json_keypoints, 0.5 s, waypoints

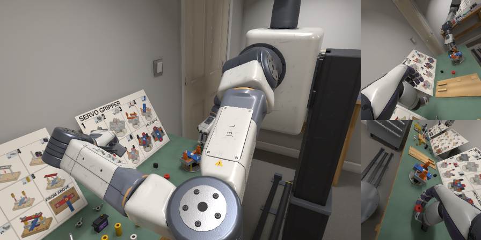R 331 -146 42, 0 0 -100, 38 93 0, 15, tips 15 31 124, 24 62 125, 6 61 125, -10 41 58, -21 40 53. L 409 360 222, 18 -36 -92, -40 82 -40, 40, tips 15 -19 124, 21 -74 125, 4 -74 125, -12 -75 122, -28 -77 109. Base. Camera -71 757 596, 48 -78 -39, -86 -52 -1
{"right": {"points": [330.5, -145.9, 161.9, 324.2, -161.9, 41.8, 337.6, -129.2, 42.0], "thumb": [15.5, 31.1, 124.0], "index": [24.0, 61.9, 125.1], "middle": [5.6, 61.1, 124.9], "ring": [-9.6, 40.9, 57.8], "little": [-21.2, 40.3, 52.6]}, "left": {"points": [387.3, 403.1, 331.6, 396.8, 384.6, 209.7, 420.7, 335.2, 233.8], "thumb": [14.8, -19.4, 124.3], "index": [21.0, -74.3, 125.2], "middle": [4.1, -74.3, 125.0], "ring": [-12.4, -74.7, 121.7], "little": [-27.7, -77.2, 109.2]}, "base": [0.0, 0.0, 0.000]}

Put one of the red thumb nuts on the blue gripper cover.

{"right": {"points": [331.8, -141.2, 182.4, 328.3, -150.5, 62.3, 335.9, -131.4, 62.4], "thumb": [16.2, 40.1, 121.8], "index": [23.2, 57.5, 124.2], "middle": [5.6, 56.3, 123.4], "ring": [-10.6, 42.0, 56.5], "little": [-21.1, 40.8, 52.0]}, "left": {"points": [387.3, 403.3, 331.5, 396.8, 384.8, 209.6, 420.6, 335.4, 233.6], "thumb": [14.6, -18.9, 124.3], "index": [21.0, -73.5, 125.4], "middle": [4.1, -74.5, 124.9], "ring": [-12.5, -74.6, 121.8], "little": [-27.5, -78.0, 109.2]}, "base": [-0.1, -0.1, 0.000]}
